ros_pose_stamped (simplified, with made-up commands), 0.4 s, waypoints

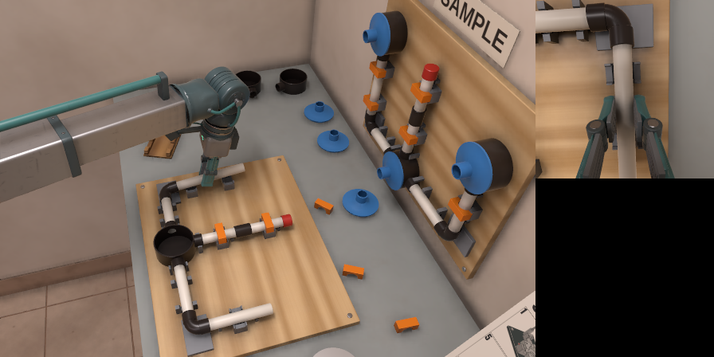R 766 288 904, -25 0 -97, 2 100 0, 18. Base. Camera 682 -455 1662, 20 66 -72, 96 -28 1
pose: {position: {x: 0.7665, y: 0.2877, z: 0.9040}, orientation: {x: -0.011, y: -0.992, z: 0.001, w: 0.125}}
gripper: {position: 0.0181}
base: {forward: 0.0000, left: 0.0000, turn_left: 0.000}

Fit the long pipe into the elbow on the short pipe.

pose: {position: {x: 0.7679, y: 0.2890, z: 0.8900}, orientation: {x: -0.004, y: -0.982, z: 0.001, w: 0.191}}
gripper: {position: 0.0077}
base: {forward: 0.0000, left: 0.0000, turn_left: -0.001}
